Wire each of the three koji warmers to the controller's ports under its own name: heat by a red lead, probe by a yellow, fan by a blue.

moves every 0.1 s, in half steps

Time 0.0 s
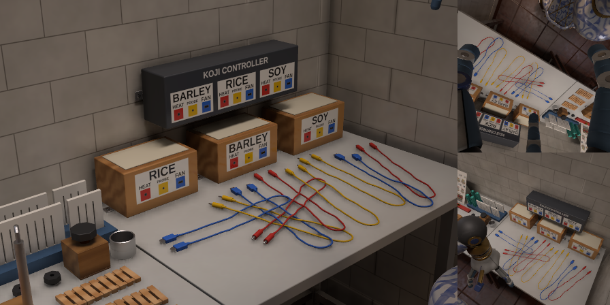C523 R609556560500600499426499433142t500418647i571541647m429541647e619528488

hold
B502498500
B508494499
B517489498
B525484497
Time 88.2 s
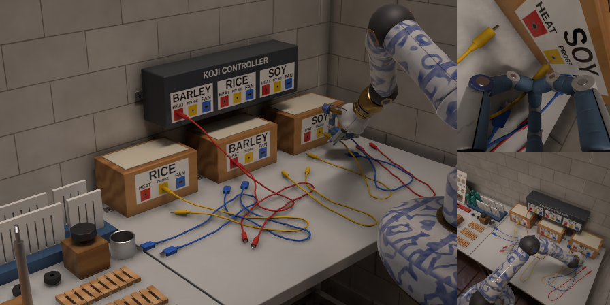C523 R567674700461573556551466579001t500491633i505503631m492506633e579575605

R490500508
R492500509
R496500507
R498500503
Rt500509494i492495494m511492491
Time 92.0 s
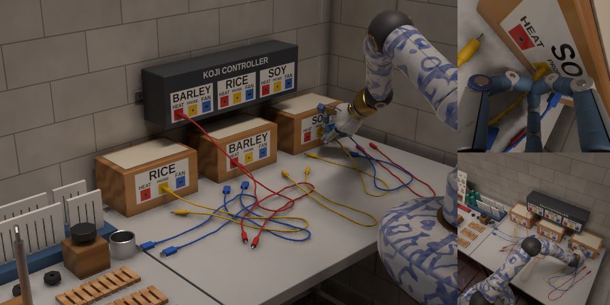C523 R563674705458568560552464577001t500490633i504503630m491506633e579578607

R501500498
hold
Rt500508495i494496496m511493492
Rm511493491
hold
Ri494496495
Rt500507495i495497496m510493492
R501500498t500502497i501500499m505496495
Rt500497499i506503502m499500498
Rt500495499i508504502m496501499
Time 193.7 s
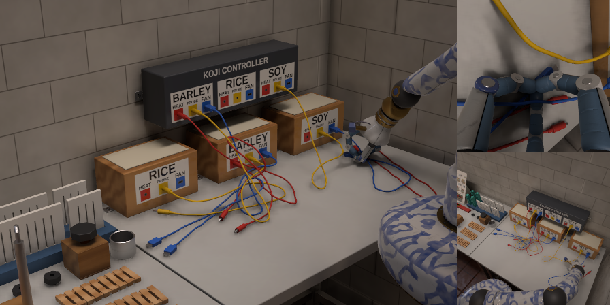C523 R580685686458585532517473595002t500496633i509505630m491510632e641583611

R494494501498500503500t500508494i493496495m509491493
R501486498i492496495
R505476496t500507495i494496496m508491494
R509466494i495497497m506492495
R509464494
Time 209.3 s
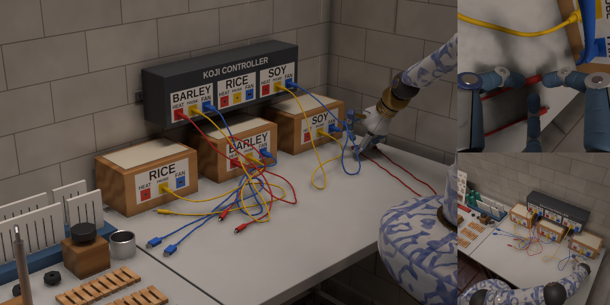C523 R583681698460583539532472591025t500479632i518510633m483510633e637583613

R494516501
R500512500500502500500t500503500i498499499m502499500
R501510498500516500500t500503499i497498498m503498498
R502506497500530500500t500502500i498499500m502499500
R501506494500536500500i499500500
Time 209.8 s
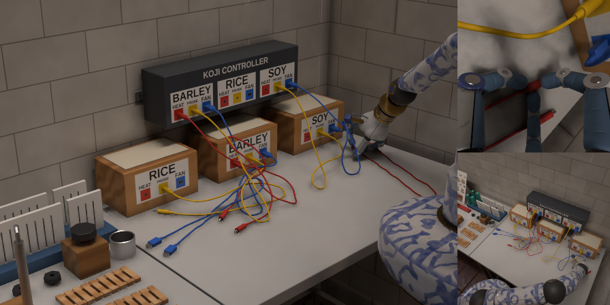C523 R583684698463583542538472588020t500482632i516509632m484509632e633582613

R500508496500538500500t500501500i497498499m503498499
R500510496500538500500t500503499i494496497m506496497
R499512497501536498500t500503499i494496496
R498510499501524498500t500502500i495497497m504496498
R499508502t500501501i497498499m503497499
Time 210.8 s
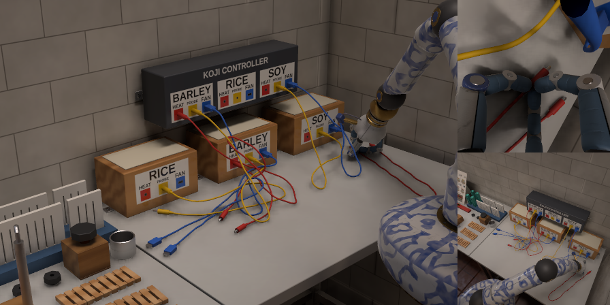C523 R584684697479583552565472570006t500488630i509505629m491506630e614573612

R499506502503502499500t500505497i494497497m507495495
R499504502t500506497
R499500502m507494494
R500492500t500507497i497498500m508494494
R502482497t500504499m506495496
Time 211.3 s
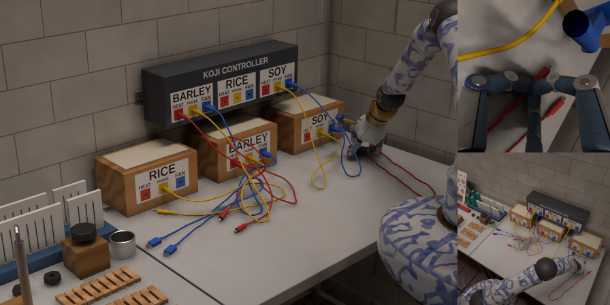C523 R584684698480582553566472570002t500490630i506503627m492506630e613572612

R506474494i498499500m505496497
R507466493m506496496
R507464493t500504498i497499499
R503474495
R501492498
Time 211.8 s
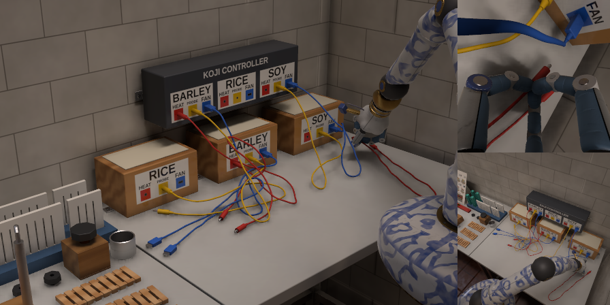C523 R585676696480582553566471569002t500490631i505503629m492506632e615567609

hold
hold
R511488486500498500500t500505497i496498498m508495495
R523474470500496500500t500506497i495497498m508494494
R536456449502496501500t500506496i495497497
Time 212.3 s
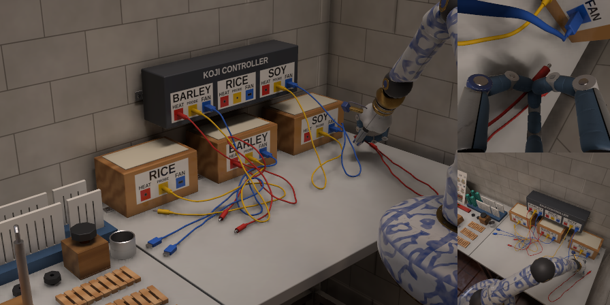C523 R587674693479582553565471570001t500490632i505503629m492506632e618563606

R543448435502494501500t500507495i494497496m509493492
R534444422502492501500m510493492
R514446417502490501500t500508494i492496495m511493491
R479458416502488501500t500509494i491495494m512492490
R449470423502486501500t500510493i491495493m513492489
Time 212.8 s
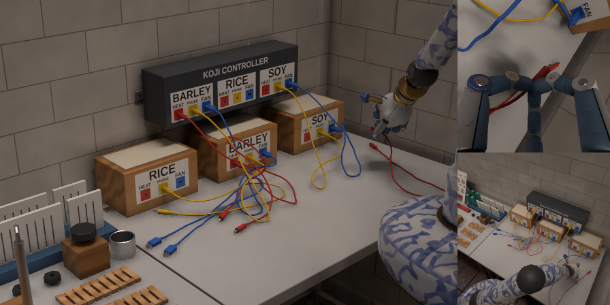C523 R593661675475581554561470573001t500490632i505503629m492506632e627548591

R425484442502484501500
R411494469502484504500i491495493m513491489
R411510511502486504500t500508494i492496495m511492491
R419522547502488504500t500507496i494497497m509493493
R430534567502488501500t500508495i493496496m510493492
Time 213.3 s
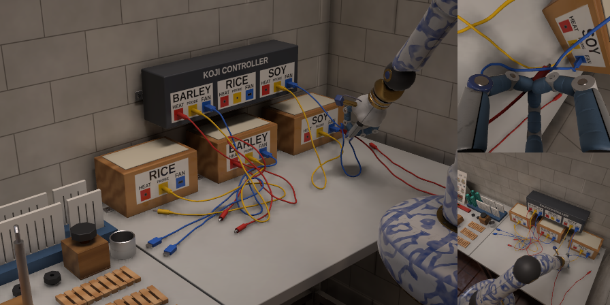C523 R573660668467579552551469580001t500490632i505503630m492506633e618548593

R442540575502490501500t500509494i492496494m512492490
R449548579502494501500t500510493i491495493m513491489
R461552579503496502500t500511492i490494492m514491488
R473544563
R484530544502498501500
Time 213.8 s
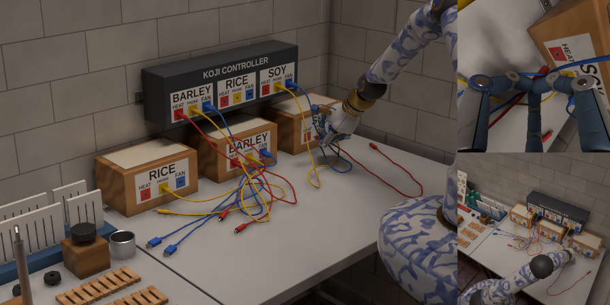C523 R558673688462578550546469583001t500491633i505503630m492506633e612566608

R492514524
Rt500509494i492495494m512492490
Rt500508495i493496496m510493492
R501500498
hold
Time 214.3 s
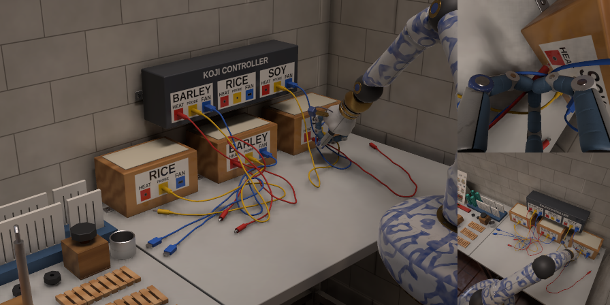C523 R557674691462578550545468583001t500491633i505503630m492506633e612569610

R500500500i493496495
R495500504502502504500
R491500506504504505500
R489500510
R489500510
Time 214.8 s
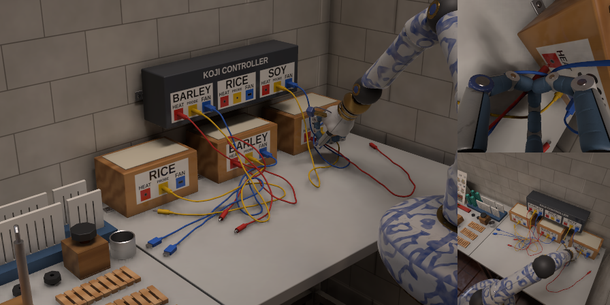C523 R555674693461576552548468582001t500491633i505503631m492506633e611570611

R492500509
R495500509
R496498507502500501500t500509494i492496494m511492491
Rt500510493i491495493m513492489
R495498504t500511492i490494492m514491488
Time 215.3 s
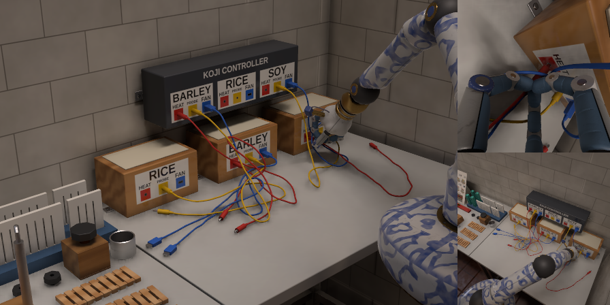C523 R555675694461576553548468582001t500491633i505503631m492506633e610571611

hold
R495498504502500501500
R494500506507500507500
R492500509515500514500
R491498511514500511500e515514507
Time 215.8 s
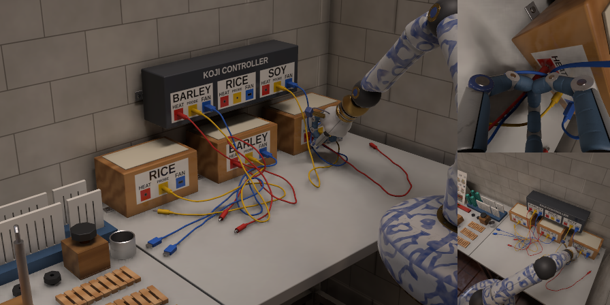C523 R554675694458571556549466580000t500491633i505503630m492506633e613573612

R487498513e500510504
R484498514e492508505
R487498518e492508505
R489498514e492508505
R485500517e491510504
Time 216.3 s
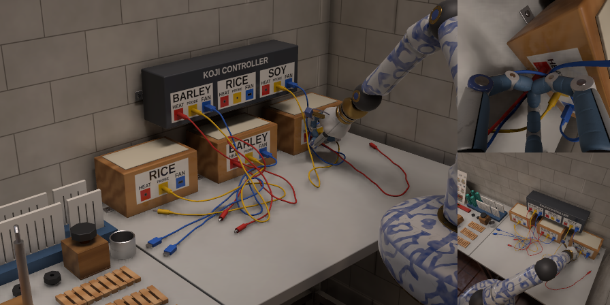C523 R553674696456569558550465579001t500490633i504503630m491505633e613574613

R483500520e490512505
R481500523e489514507
R478500524e486514508
R497502501502500501500
hold
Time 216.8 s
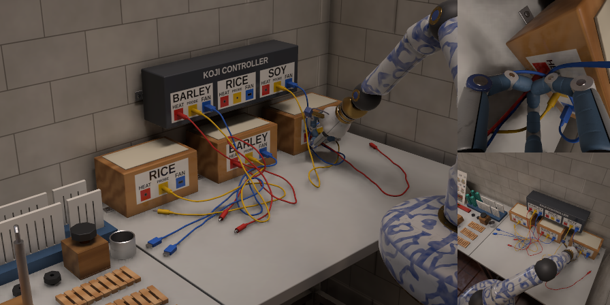C523 R553674696456569558550465579001t500490633i504502629m491505633e613574613

hold
hold
hold
hold
R497498501502500501500
R501498498
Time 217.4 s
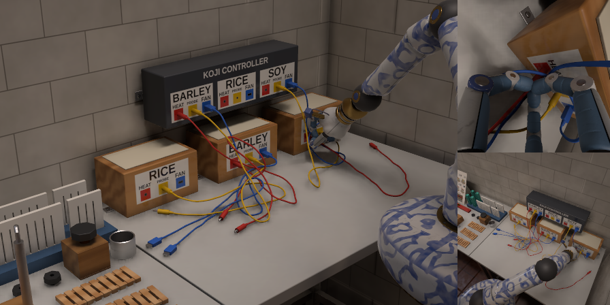C523 R553674695456568558550464579001t500491633i504503630m491506634e613574613

R503500495
R507500493t500510493i492495494m514492489
Rt500509493i493495494m512492490
Rt500510493i491494493m513491489
Rt500511492i490494492m514490488
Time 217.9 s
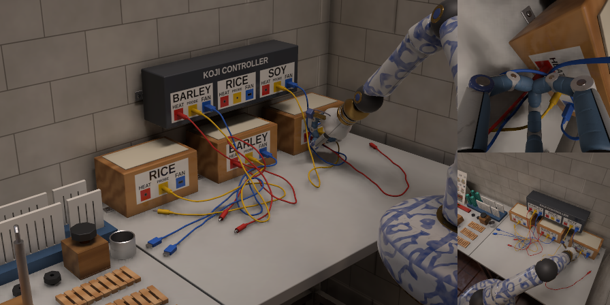C523 R553674695456568559550464579000t500491633i505503631m492506634e614573612

Ri489493491m515490487
hold
Rt500507494i494496494m510493490
R502498497t500500497i502501499m502497496
Rt500495499i507504501m496501498
Rt500494500i507504502m494501499
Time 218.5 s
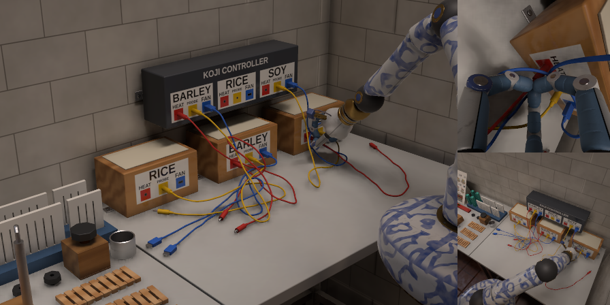C523 R554674694456568559550464579004t500489632i508504631m491505632e615573612

Rm494502500
Rm497501501
hold
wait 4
R511480486t500497500i504502500m497502500
R524458473
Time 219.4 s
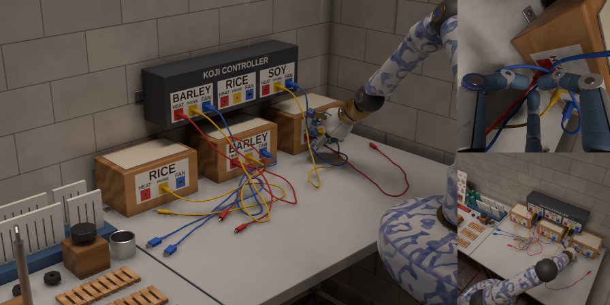C523 R554674694456568559550464579013t500485633i512507632m487507633e615571611

R538430458
R545412450497502501500
R556406455497504498500
R568412469493508496500
R582440508488516493500
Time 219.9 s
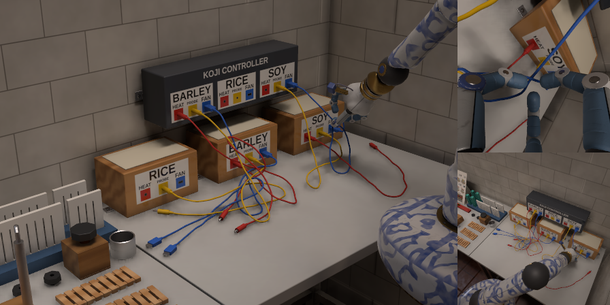C523 R566654683458569559552465578020t500482633i516509632m484509633e625552596

R593474548483524489500
R596498569481528488500
R597514567482526491500
R587542556484522492500
R571576544488520493500
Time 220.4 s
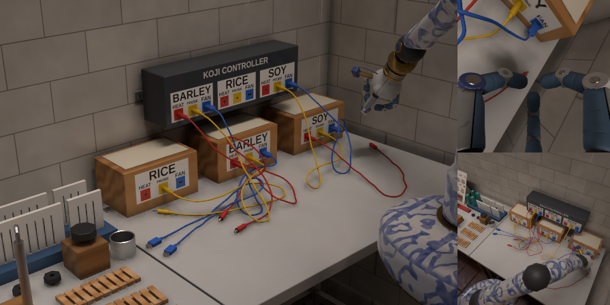C523 R591651696476580555565471571020t500482633i516509632m484509633e625556599

R541602525493514496500
R520612510497508498500
R511596502497504498500
R504568500499502497500
R501534498
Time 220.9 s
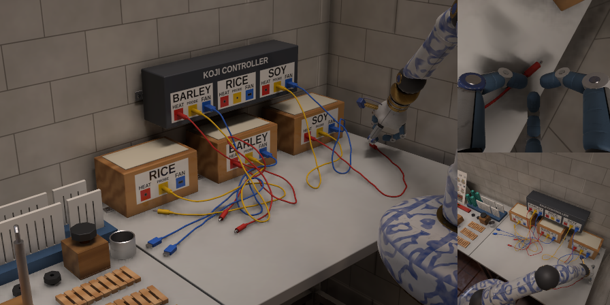C523 R599677701483584551570474567020t500482633i516509632m484509633e623570610

hold
hold
hold
R493506507502500501500
R490514513504500500500
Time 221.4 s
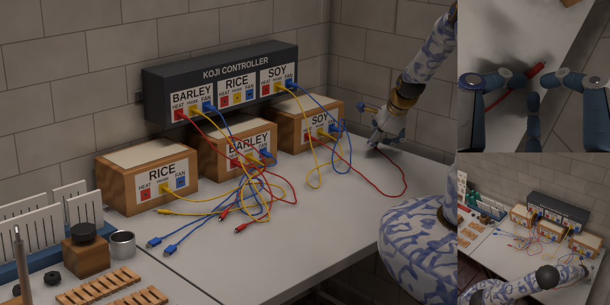C523 R599679701483584552570473566020t500482633i516509632m484509633e623571610

R491518511
R496518507
R500518504502500501500
R499514502t500503500i498499500m503499500
R500510500t500502499i498499499m503499499
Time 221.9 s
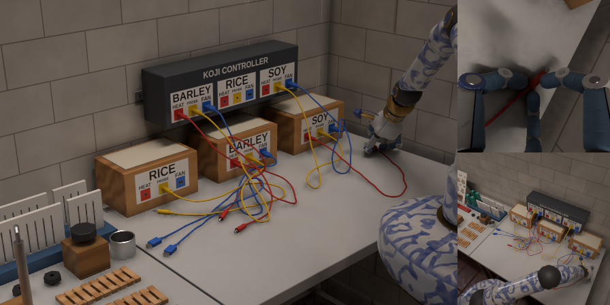C523 R598683703483583554570472566019t500483633i515509632m484509633e622575613

R500508500t500504498i495498497m505497497
R500510500t500504500i496498500m503498500
R501512503m503498501
Rt500503502i498499502m502498502
Rt500503501i501500501m500499501
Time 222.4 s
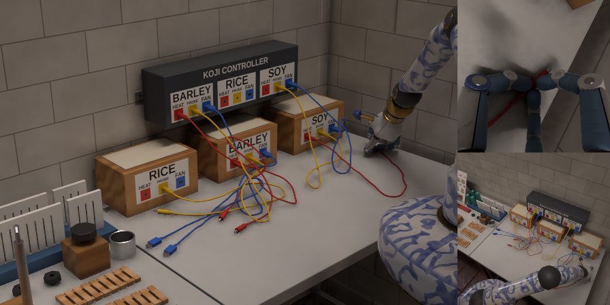C523 R597684703483583554570472566008t500489632i512506632m490506632e622576613

Rt500502501m498500501
Rt500501499i497499499m502498498
Rt500502498i495497497m504497497
hold
hold
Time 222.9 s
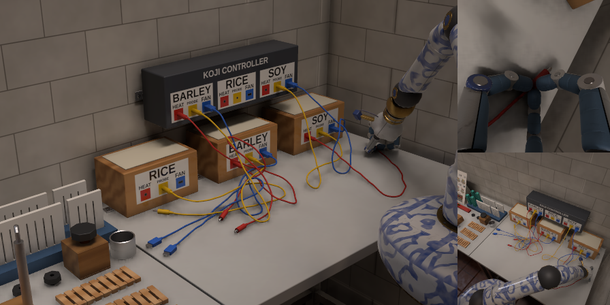C523 R597684703483583554570472565006t500490632i510506631m491506632e622576613

Ri498499500
hold
R502506501i500500502
R503504502
R503500502t500502498m503496497
R502494501
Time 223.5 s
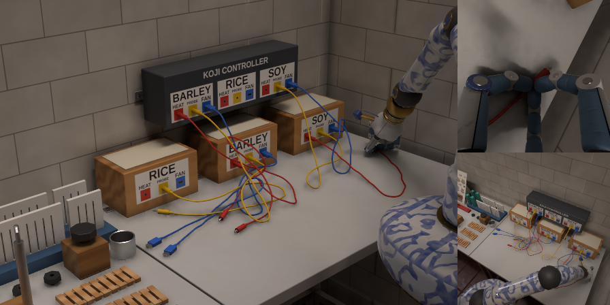C523 R598684703483583554570472566005t500489632i509505630m491506632e622576613

R502484497t500503497i499500501m504496496
R503474492t500504497i498499500m505496496
R504466490t500505498i494497497m507496496
R503464492t500505497
R501474494m507495495
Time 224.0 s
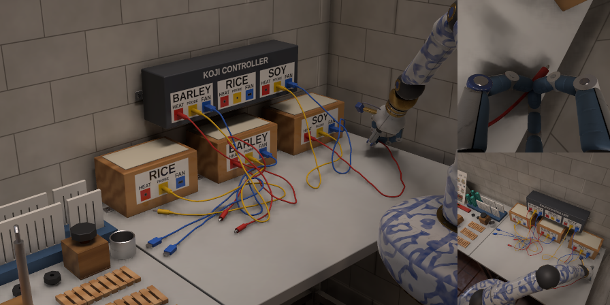C523 R599679702483582554570472565002t500490632i507503630m492506632e623570610

Rt500505497i496498498
hold
hold
hold
hold
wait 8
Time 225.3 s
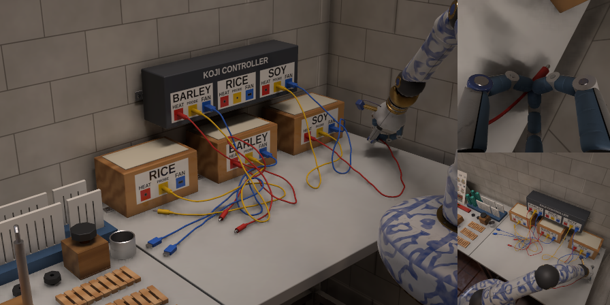C523 R599676701483583554570472566002t500490632i506503630m492506632e623569609

R498474499t500506496i496498497m508494494
R494444499t500507496i495497497
R489410495500498500500m509494493e507452466
R479392492502494501500
R462394479504492500500t500508495i494496496m510493492
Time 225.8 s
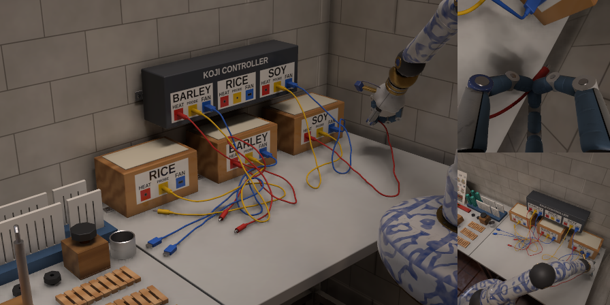C523 R596660700482582554569471567001t500491632i506503630m492506633e623560603

R435408464504488500500t500509494i492496495m511492491
R412434452503486502500t500510493i491495493m513491489
R401456448505486503500
R394466446505486503500t500509494i492495495m512492491
R391468444505484503500t500508495i494496496m511492492
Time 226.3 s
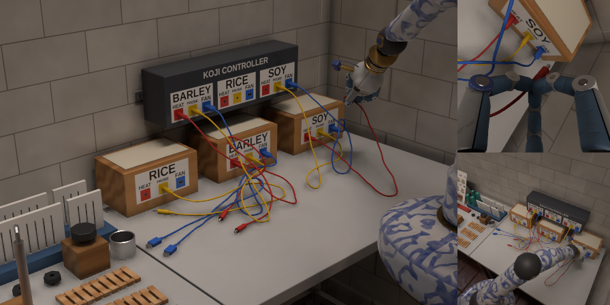C523 R574643688474579556561469573001t500491633i505503630m492506633e615547591

R391468449505484503500m510493492
R390468453505484503500
R387468458505484503500m510492491
R387470466504486505500
R384478482504486505500
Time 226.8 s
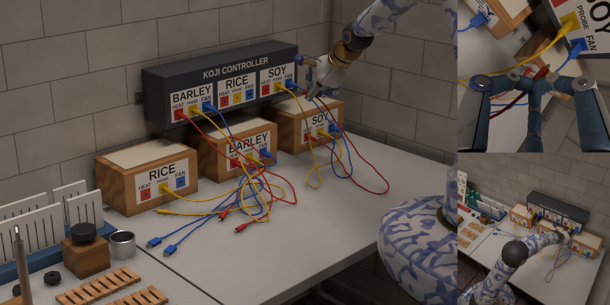C523 R547635677465576555552467578001t500491633i505503630m492506633e602542584

R390490500504486505500
R420506519503490502500
R453514530t500509493i492495494m512492490
R479512522502498501500t500510493i491495493m513491489
Rt500511492i490494492m514490488
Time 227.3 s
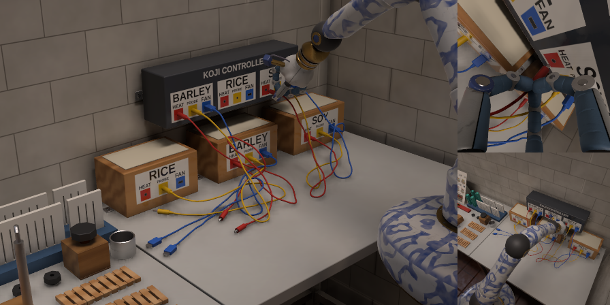C523 R525635680459574554546466582001t500491633i505503630m492506633e593548590

R503500502t500508494i494496495m510492491
hold
hold
hold
hold
R501498498
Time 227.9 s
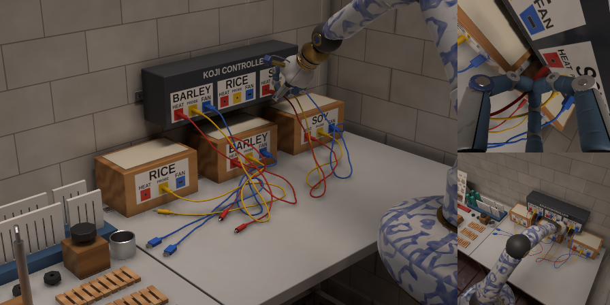C523 R526635680459573554546466582001t500491633i505503630m492506633e593548590

hold
hold
hold
R498500503498502499500
R493498507497504501500
R492498509497504501500
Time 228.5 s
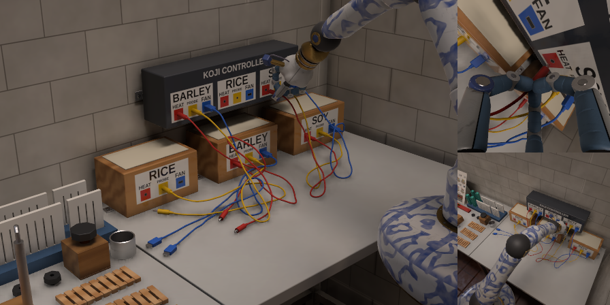C523 R525635681460574554547467581001t500491633i505503630m492506633e592549590

R491498511
R492500509
R492500509
Rt500509494i493496495m511492491
Rt500510493i492495494m513492490
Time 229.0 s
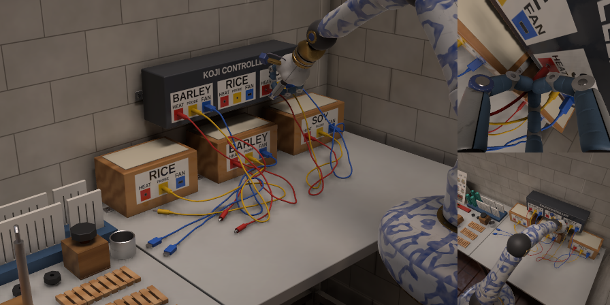C523 R524635683460574554548467581001t500491633i505503630m492506633e591550591

Rt500511492i491494493m514491488
Ri490494492
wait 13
R497500505505500503500
R495500509512498507500
R491500511514498511500
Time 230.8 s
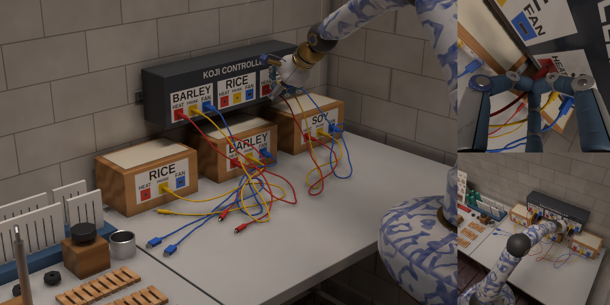C523 R523635683458572556548465580001t500491633i505503630m492506633e591550591

R490500513
R489498514505500503500
R487498518
R486498519
R486502519
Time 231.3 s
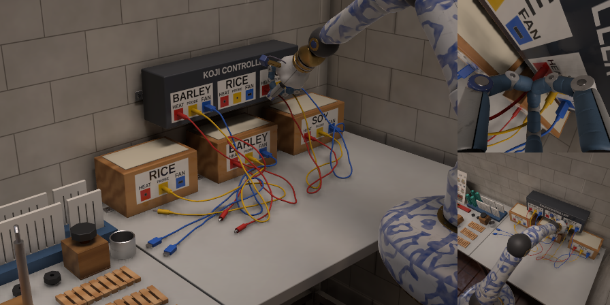C523 R522635684456568559549464579001t500490633i504503629m491505633e590551592

R484500518
R482500522
R481500523
R498502503500500500500
hold
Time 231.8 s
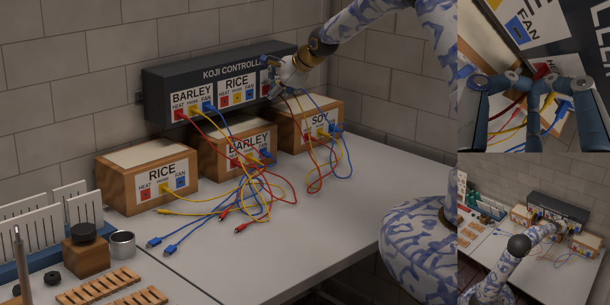C523 R522635685456568558549464579001t500490632i504502629m490505633e591551592

hold
hold
R494502506502500501500
hold
R497500505
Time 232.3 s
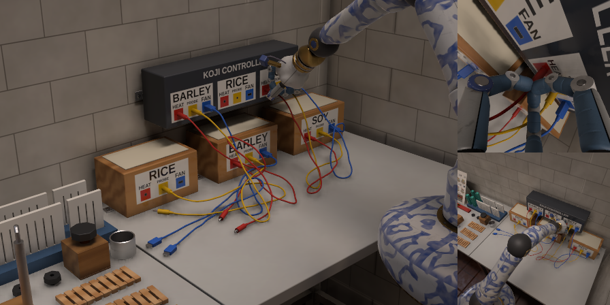C523 R522635684456568559549464579001t500490633i504503629m491506633e591551592

R499500502
R503500499
R506500494
R507500493t500511493i492495494m514491489
Rt500511492i491494493m514491488
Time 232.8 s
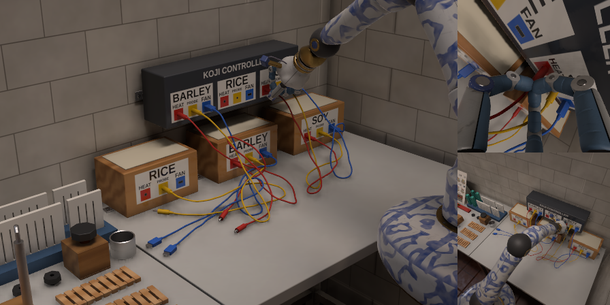C523 R523635684456568559549463579000t500491633i505503630m492506634e591550591

Rt500512492i490494492m515490487
hold
hold
hold
hold
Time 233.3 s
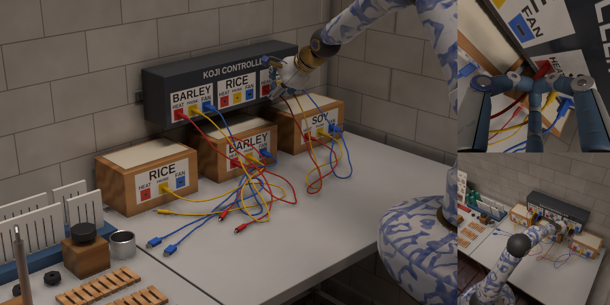C523 R523635684456568559549464579000t500492634i505503631m492507634e591550591

Rt500505495i496497496m508493492
Rt500498498i504501500m499498497
Rt500494499i508504502m495501499
Rt500494499i507504502m494501499
Rt500495500
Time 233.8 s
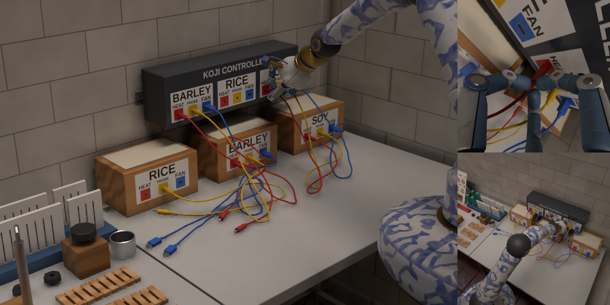C523 R523635683456568559549464579009t500487632i510506632m489507632e591550591

Rt500498500m498501500
hold
hold
R501500498
hold
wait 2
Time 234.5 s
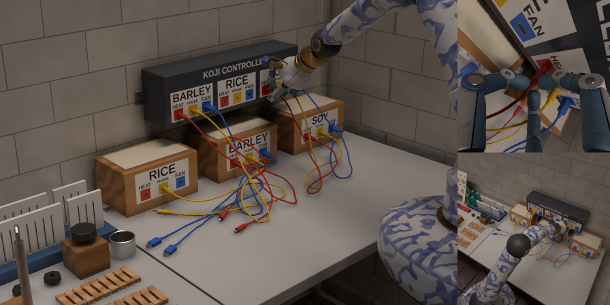C523 R523635683456568559549464579013t500485632i512507633m487508633e591550591

R516492482500498500500t500497500i503502500m497501500
R532486459500492500500
R535490428498476499500
R524502404495460497500m499501500
R499518396494448494500
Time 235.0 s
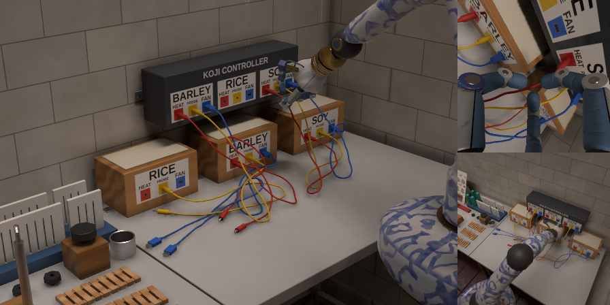C523 R529635669448569550536464586019t500482632i515509633m485508633e607545588

R475532395494440494500
R461542400495438492500
R457544403497438493500
R456544400497438493500
R455546397495436492500
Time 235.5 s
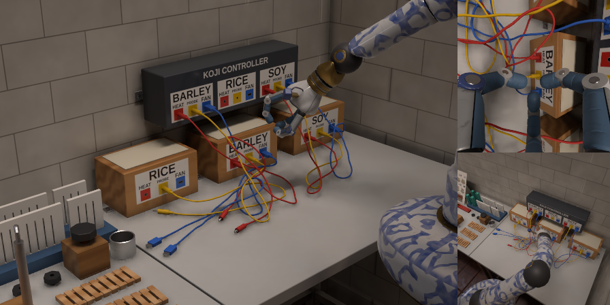C523 R519646638435575512478466592020t500482632i515509633m485509633e622555599

R456546395498436492500
R456544395500440493500e487564548
R455544394501440491500e471560543
R456546393501440491500
R455546394501442491500
